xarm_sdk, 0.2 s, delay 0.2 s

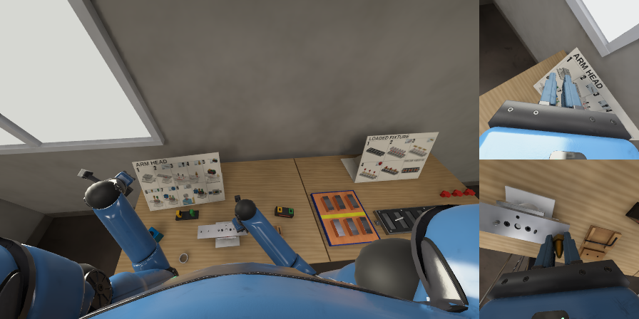R 300 -39 113, 0 0 -100, 44 -90 0, 21. L 452 433 327, 61 36 -71, 68 -69 24, 15. Base. Camera 104 -5 893, 60 -4 -80, -7 -100 0
right.set_servo_cartesian([299.8, -39.5, 113.0, 179.7, -0.1, 26.0])
right.set_gripper_position(189)
left.set_servo_cartesian([452.0, 433.2, 327.1, 161.6, -41.7, 57.0])
left.set_gripper_position(140)
base.move(0.0, 0.0, 0.0)

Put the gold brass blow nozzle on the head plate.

right.set_servo_cartesian([299.2, -40.1, 108.3, 179.8, 0.1, 26.0])
right.set_gripper_position(73)
left.set_servo_cartesian([452.0, 433.3, 327.1, 161.6, -41.7, 57.0])
base.move(0.1, 0.0, 0.0)
